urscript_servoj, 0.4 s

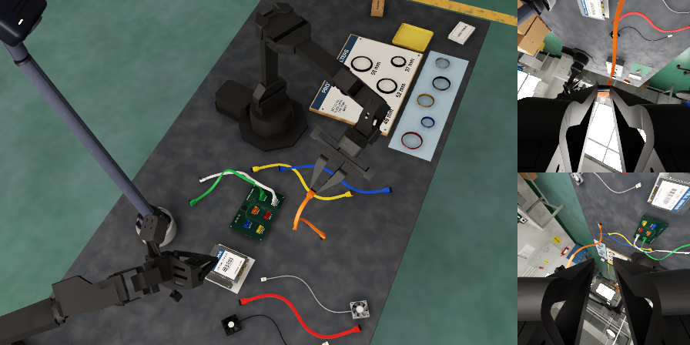R joints 57 -11 106 23 31 -68, 281 -58 293, 27 78 -56, -84 -9 -54, 21. L joints 18 4 85 58 86 -65, 383 182 321, -19 -83 -52, 95 -2 -32, 13. Camera 643 -285 1234, -35 40 -85, 82 57 -7
servoj([0.9912, -0.1870, 1.8506, 0.3931, 0.5460, -1.1846]) # right
rq_move(173) # right
servoj([0.3177, 0.0699, 1.4850, 1.0175, 1.4993, -1.1289]) # left
rq_move(203) # left

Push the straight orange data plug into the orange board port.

servoj([1.1189, -0.1248, 1.6434, 0.1173, 0.6038, -1.3990]) # right
servoj([0.4517, 0.2011, 1.3437, 1.0941, 1.6364, -1.5598]) # left
rq_move(242) # left
